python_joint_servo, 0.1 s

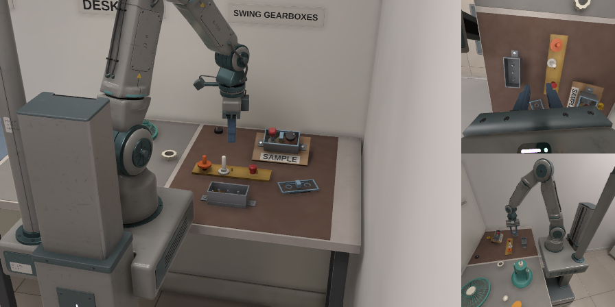R joints 16 14 -12 128 5 38 47, 395 -171 160, 1 0 -100, 98 19 1, 32. Torso joints 526. Base. Camera -950 -481 856, 85 20 -48, 23 -97 0
arm.servo_j([0.287, 0.250, -0.208, 2.229, 0.086, 0.663, 0.823])
arm.gripper.move(0.032)
torso.move(0.526)
base.move(0.000, 0.000, 0.000)

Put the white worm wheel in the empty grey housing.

arm.servo_j([0.218, 0.356, -0.195, 2.169, 0.131, 0.615, 0.976])
